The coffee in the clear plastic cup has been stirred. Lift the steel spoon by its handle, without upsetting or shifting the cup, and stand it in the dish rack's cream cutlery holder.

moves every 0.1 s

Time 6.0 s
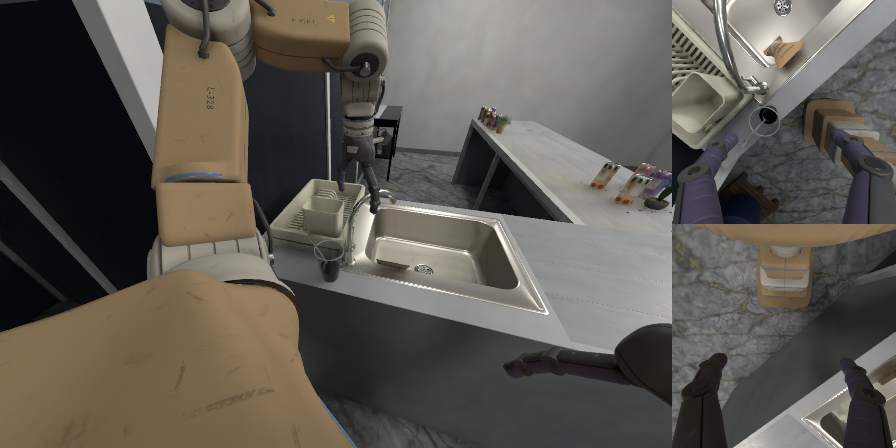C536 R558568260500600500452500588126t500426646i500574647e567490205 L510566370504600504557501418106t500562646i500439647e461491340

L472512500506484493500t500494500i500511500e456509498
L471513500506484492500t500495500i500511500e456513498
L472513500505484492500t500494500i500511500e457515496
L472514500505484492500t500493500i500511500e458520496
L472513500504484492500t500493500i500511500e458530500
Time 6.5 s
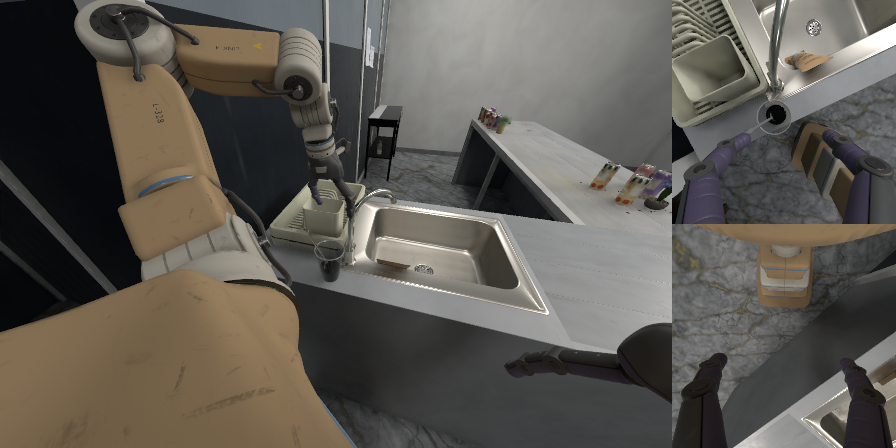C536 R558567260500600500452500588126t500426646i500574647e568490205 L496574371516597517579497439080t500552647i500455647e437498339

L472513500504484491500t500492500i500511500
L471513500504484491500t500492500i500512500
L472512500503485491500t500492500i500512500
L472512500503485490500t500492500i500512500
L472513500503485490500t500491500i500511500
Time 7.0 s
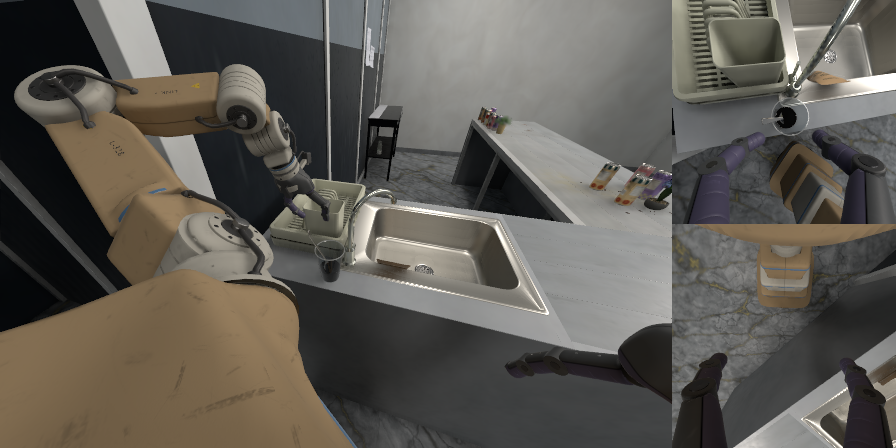C536 R558568260500600500452500588126t500426646i500574647e568490204 L483581372526593527591486460054t500541647i500470647e416514332

L475512500502486491500t500489500i500506500
L480509500501489492500t500488500i500504500
L486506499501493495500
L493502499500497498500t500491497i500515495
L497499499500499499500t500495500i500501500
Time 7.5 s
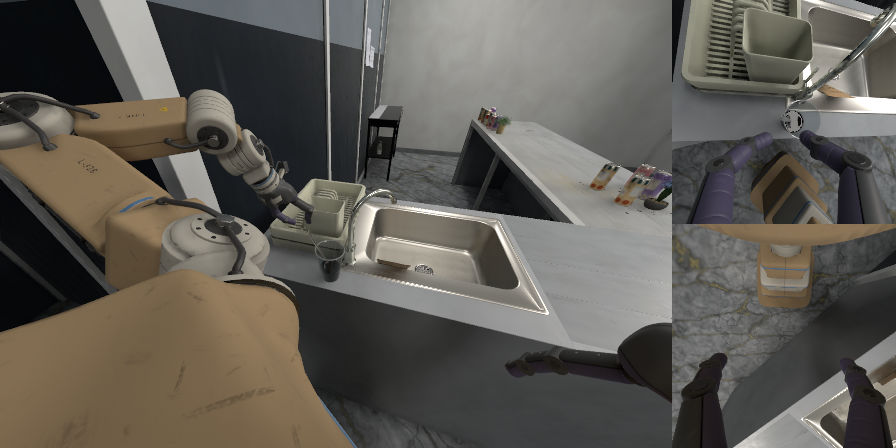C536 R559568261500600500452500588126t500426646i500574647e568490205 L474586373533588534594475476025t500525645i500483645e406520321

L499498499t500491497i500512496
Lt500499501i500494502
hold
Li500492502
hold
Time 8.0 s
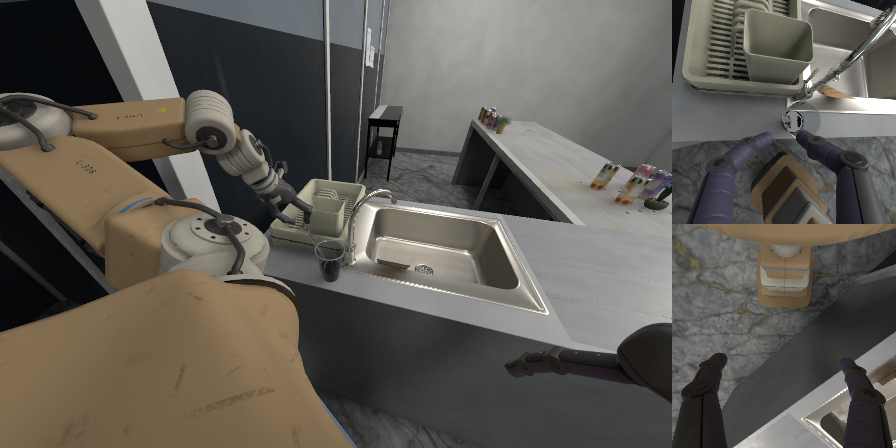C536 R558568261500600500452500588126t500426646i500574647e568490205 L474586373533588534594475476027t500522646i500479646e406520321

L500498498
L500497497
hold
hold
hold
L503508501500499500500
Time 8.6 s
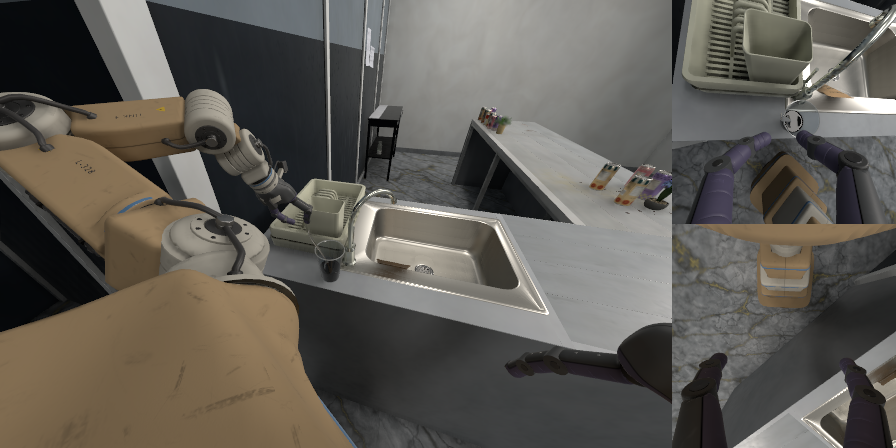C536 R558568261500600500452500588126t500426646i500574647e568490205 L474586373533588534594475476028t500522646i500477647e406520320

L506519505
L509526509
L509527510
L509526508
L507520506501499500500
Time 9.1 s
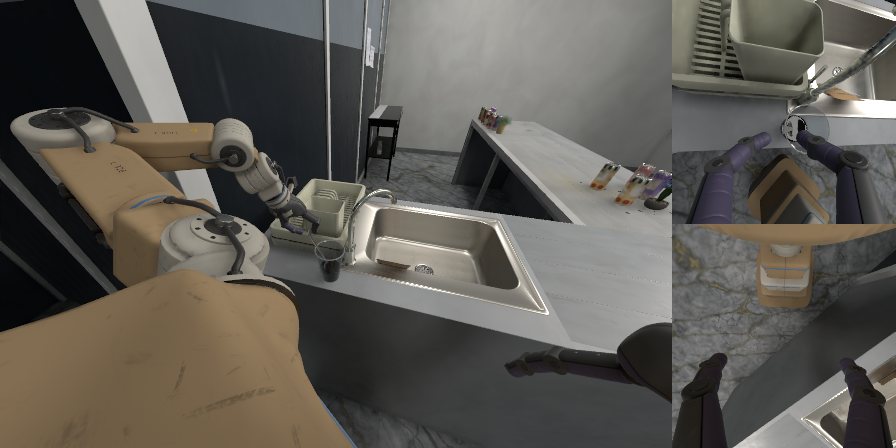C536 R558568261500600500452500588126t500426646i500574647e568490205 L478598377532588534594475477028t500522646i500477647e409525329

L504511503
L502505501
hold
hold
hold
L501501500t500495500i500505500
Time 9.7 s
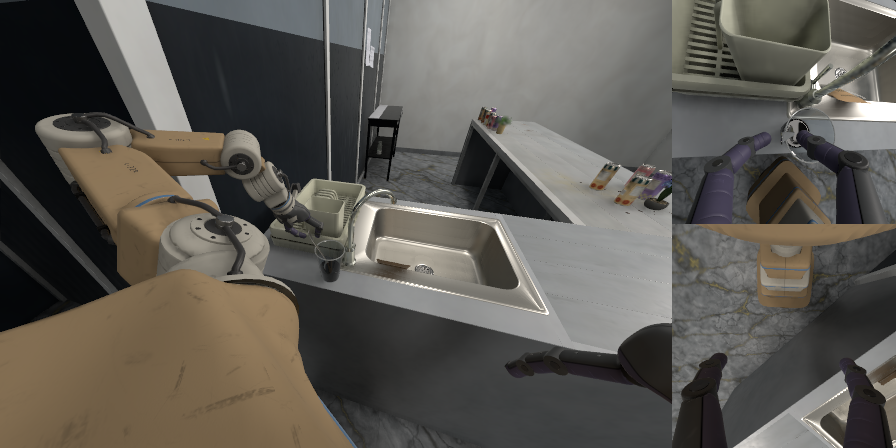C536 R558568260500600500452500588126t500426646i500574647e568490205 L480603379532588535594475477028t500522646i500477647e411526332

L501503501
L500502500t500495500i500505500
Lt500495500i500505500
L500498498t500495500i500505500
Lt500495500i500505500
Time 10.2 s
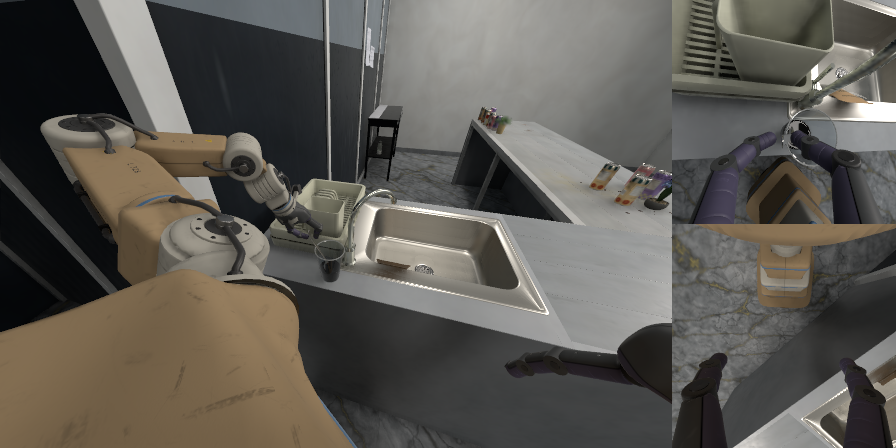C536 R558568260500600500452500588126t500426646i500574647e568490205 L480604380532588535594475477014t500515646i500484647e411527333

Lt500495500i500505500
Lt500495500i500505500
Lt500495500i500505500
Lt500495500i500505500
Lt500496500i500505500
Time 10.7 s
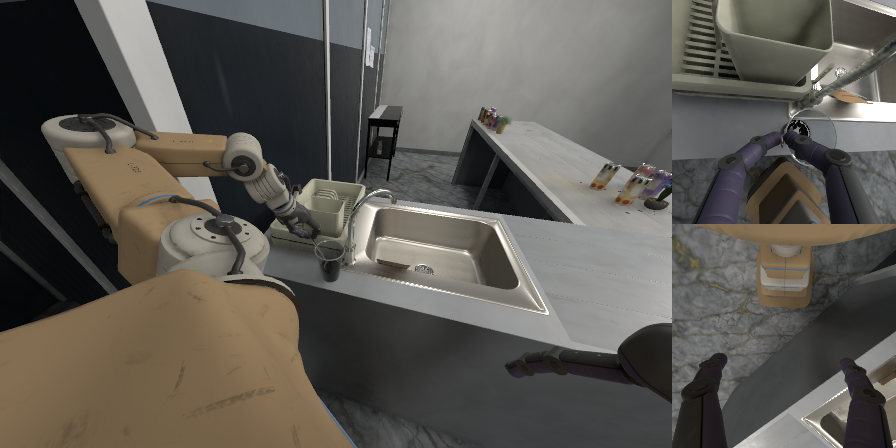C536 R558568260500600500452500588126t500426646i500574647e568490205 L480604380532588535594475477001t500508646i500490647e411527333

Lt500495498i500508497
Lt500484491i500525486
L500497499t500474482i500539471
L499487498t500471480i500542467
L499475498i500542467
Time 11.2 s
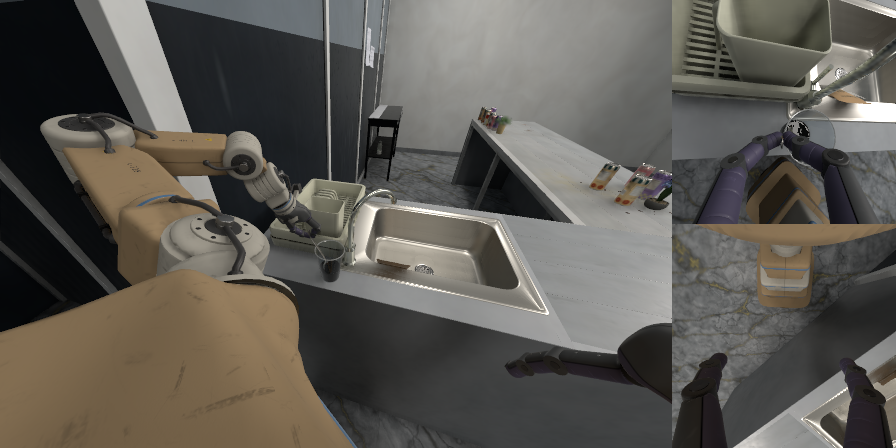C536 R558568260500600500452500588126t500426646i500574647e568490205 L481604380532588535594475477000t500505645i500493646e411526332

L500460498
L500450498
L500445498
L500445499e506476494
L500444501e509469492
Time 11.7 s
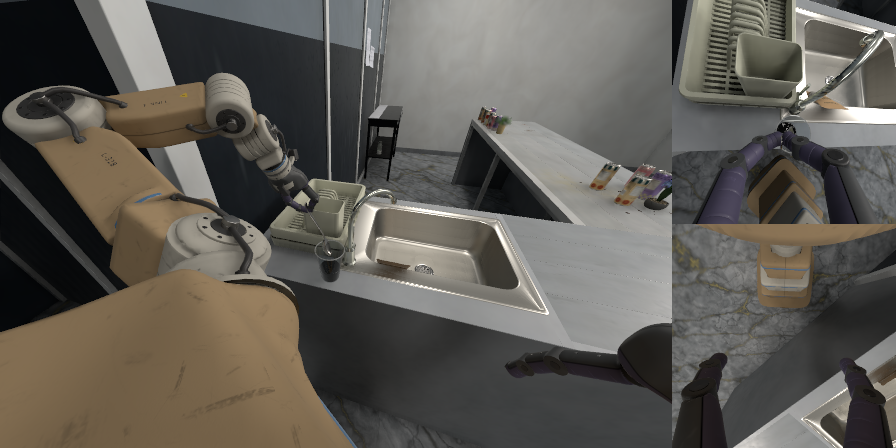C536 R558568260500600500452500588126t500426646i500574647e568490205 L480578380532588535594475477000t500504645i500493646e412517329

L500445503500500501500e513461488
L502448513500500503500e522459493
L504454524501500505500e531462503
L507467536502499507500e539468512
L507480545503498509500e546474519
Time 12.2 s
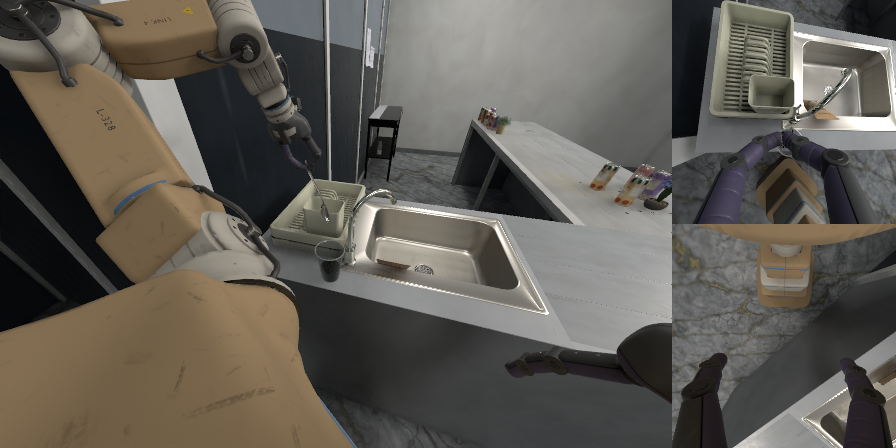C536 R558568261500600500452500588126t500426646i500574647e568490205 L482553391525590536596482478000t500504645i500493646e426497328

L507490549503498510500e550483524
L506495548503498510500
L505499540503498508500
L503499531503499506500
L500498519503499504500
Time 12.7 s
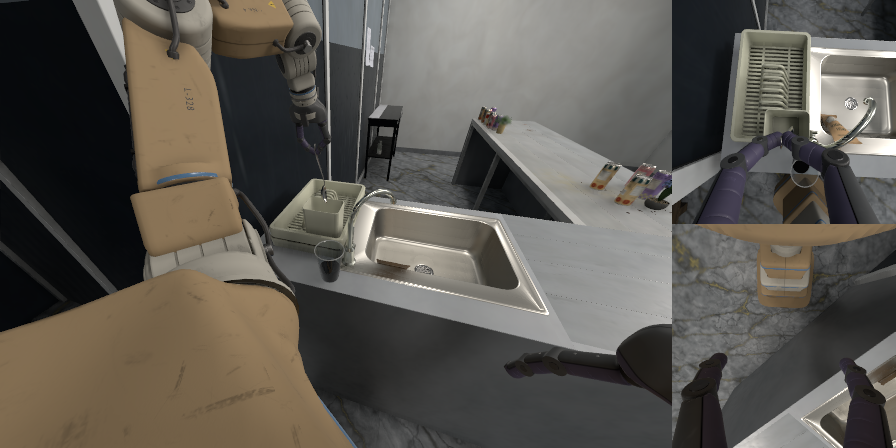C536 R558568260500600500452500588126t500426646i500574647e568490204 L485551414509592539598499480000t500504645i500493646e451491338

L498498507
L498498501501500501500
hold
L499499498501500500500
hold
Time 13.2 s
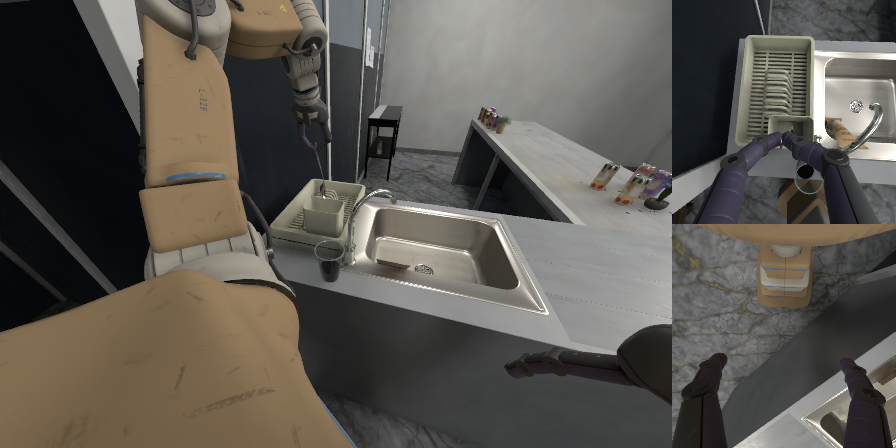C536 R558568260500600500452500588126t500426646i500574647e568490204 L485551416507591540598501480000t500504645i500493646e453491339

L499498498
L499500498
L500510498
L499523499
L499537499
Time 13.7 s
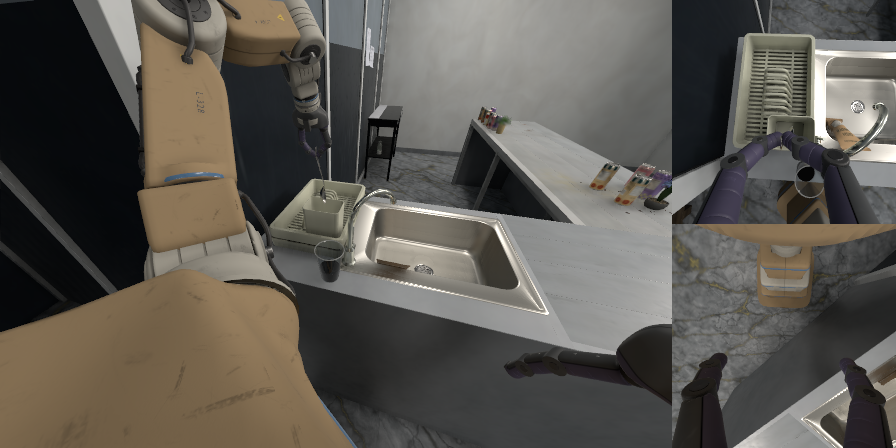C536 R558568260500600500452500588126t500426646i500574647e568490205 L485557416507591540598501480000t500504645i500493646e451493340

L499548499500501500500
L499551499
L499553499
L500551499
L499546499500501500500
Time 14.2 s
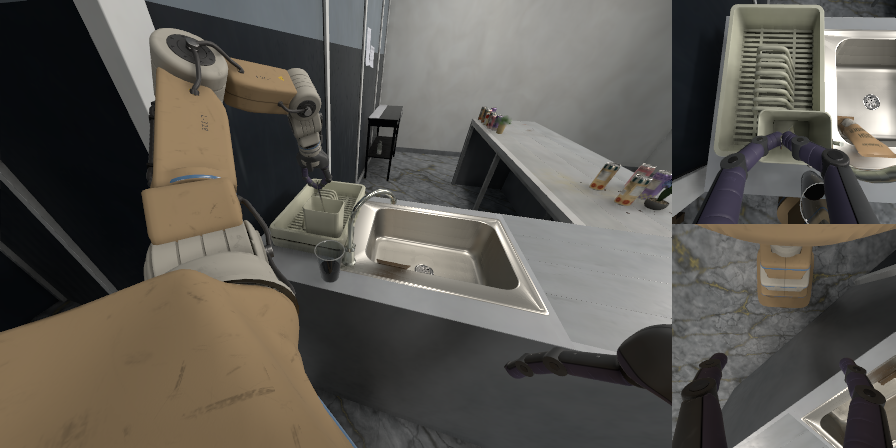C536 R558568260500600500452500588126t500426646i500574647e568490204 L485582417507591540598501480000t500504645i500493646e445506348

L499535498
L499525498e497520509
L499514498e498514506
L499505498
L499500498
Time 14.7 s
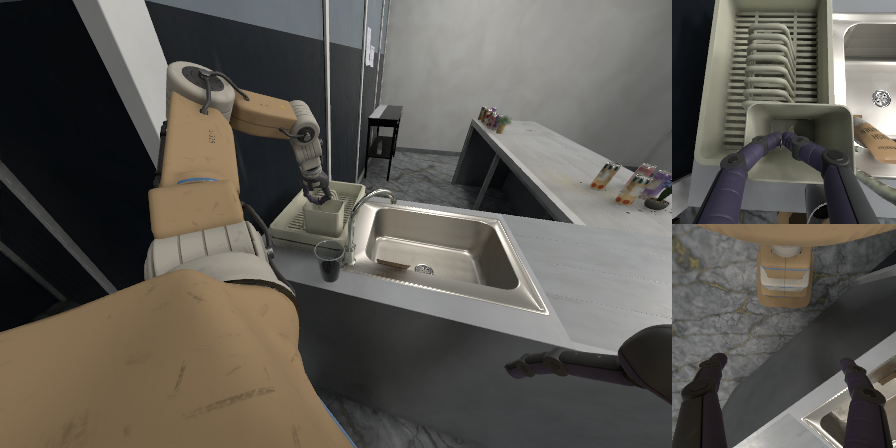C536 R558568260500600500452500588126t500426646i500574647e568490204 L485597417508591540598501479000t500504645i500493646e444513351

hold
hold
Lt500479487i500534477
Lt500493496i500513494
Lt500501500i500499500
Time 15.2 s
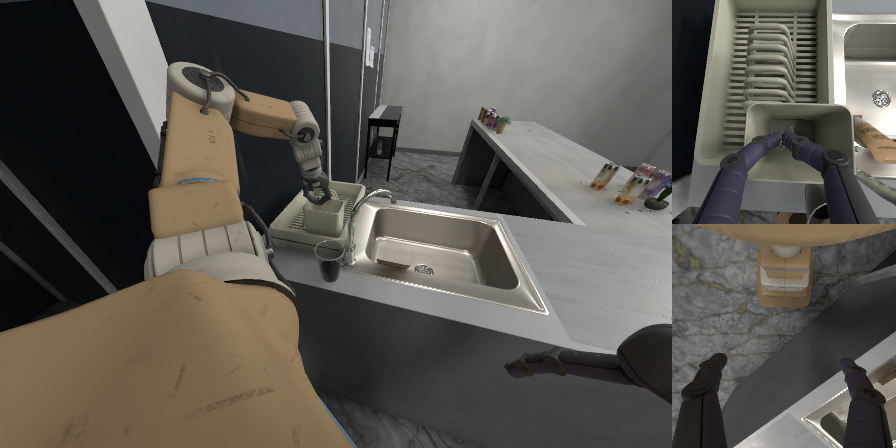C536 R558568260500600500452500588126t500426646i500574647e568490204 L485597417508591540598501479000t500505645i500492646e444513352

Lt500503500i500497500
Lt500504500i500495500
L500499498t500515501i500487500
Lt500516501i500487500
Lt500511501i500492500
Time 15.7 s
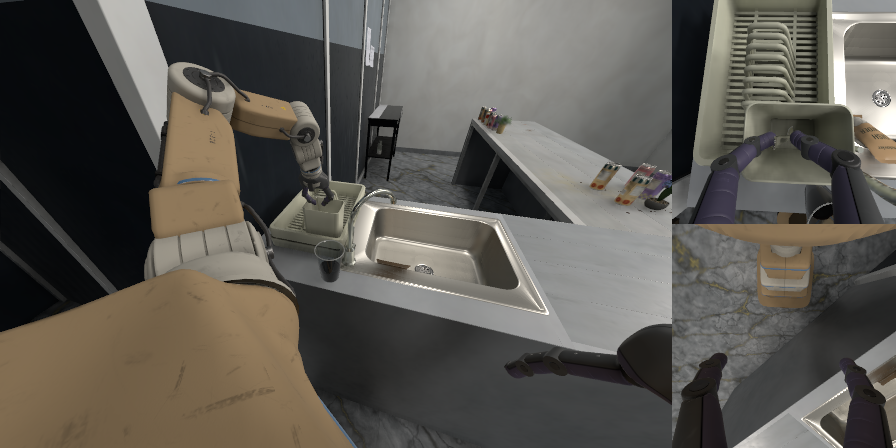C536 R558568260500600500452500588126t500426646i500574647e568490204 L485598417508591540598501479020t500518646i500481646e444513352

hold
hold
L499496498
L499487497
L499475496
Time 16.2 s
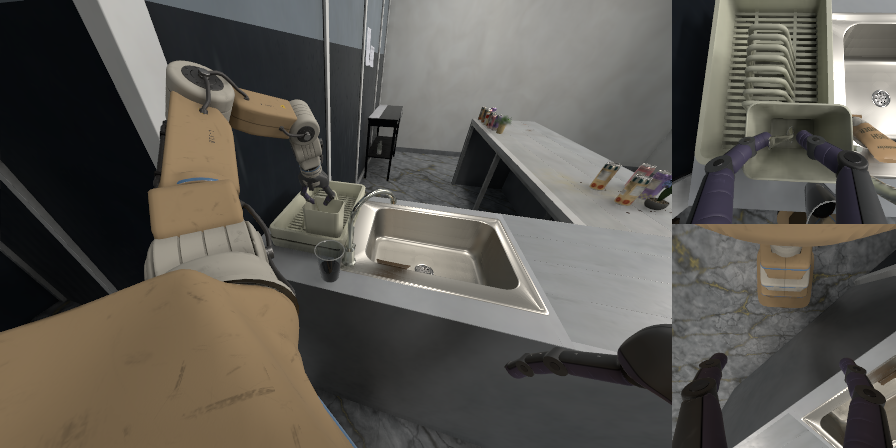C536 R558568260500600500452500588126t500426646i500574647e568490204 L485597417508591540598501479027t500522646i500478646e443512351

L499463494
L498455492
L497452488
L497451485
L497459485
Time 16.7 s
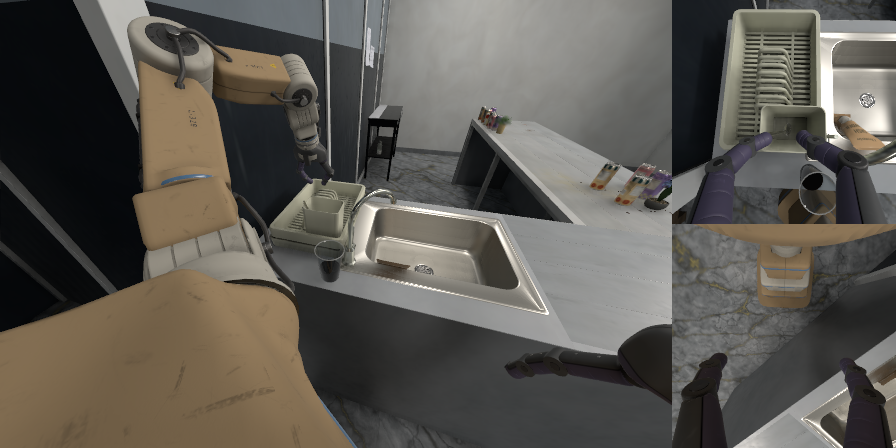C536 R558568260500600500452500588126t500426646i500574647e568490204 L484574413508591540598501479027t500522646i500478646e442501343

L497467488
L498479492
L499489496
hold
L499498498
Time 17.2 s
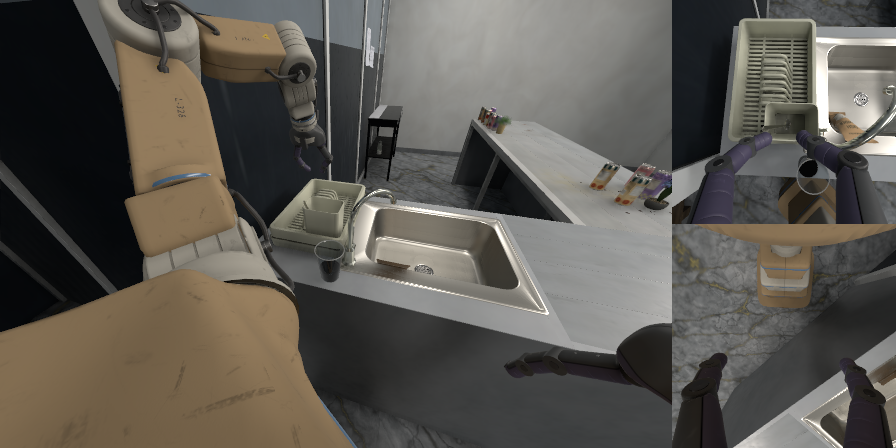C536 R558568260500600500452500588126t500426646i500574647e568490205 L483564410508591540598501479027t500522646i500478646e443496339

hold
hold
hold
hold
hold
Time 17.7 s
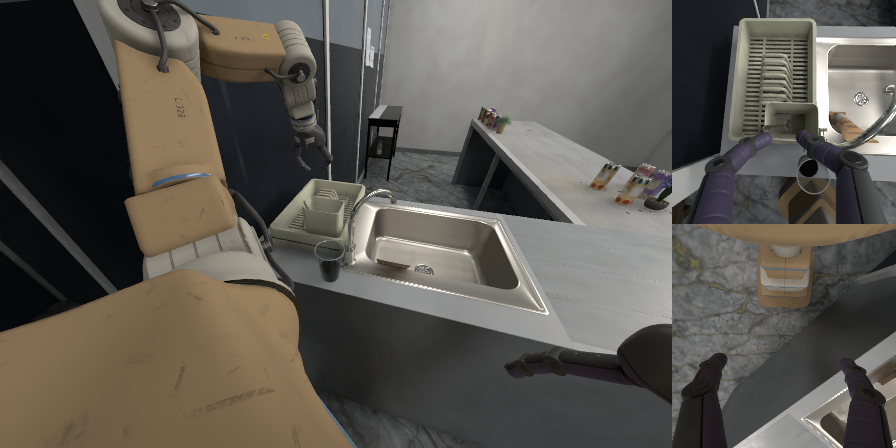C536 R558568260500600500452500588126t500426646i500574647e568490204 L483564410508591540598501479027t500522646i500478646e442496339

hold
hold
hold
hold
hold
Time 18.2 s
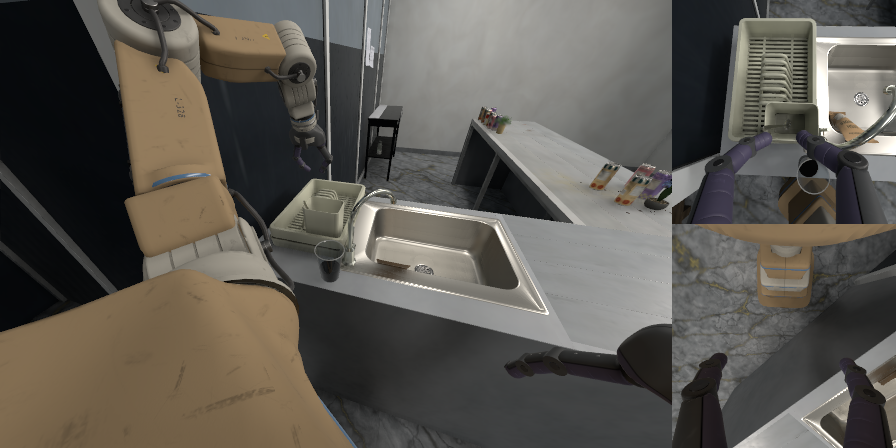C536 R558568260500600500452500588126t500426646i500574647e568490204 L483564410508591540598501479027t500522646i500478646e442496339

hold
hold
hold
hold
hold
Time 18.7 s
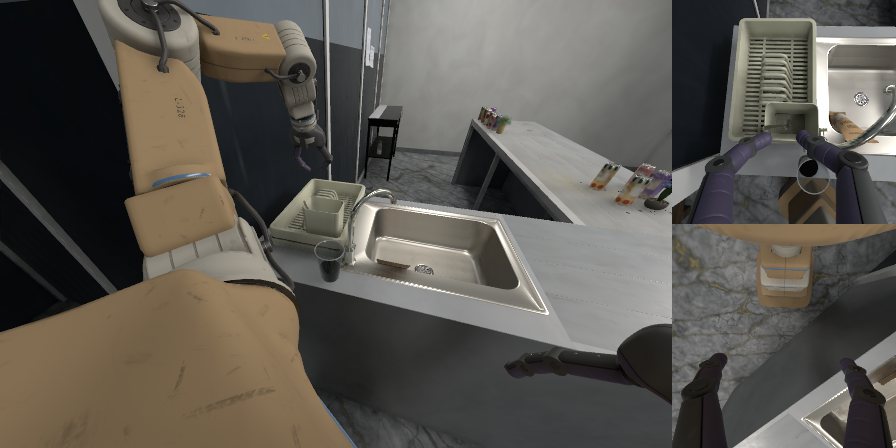C536 R558568260500600500452500588126t500426646i500574647e568490204 L483564410508591540598501479027t500522646i500478646e442496339

done
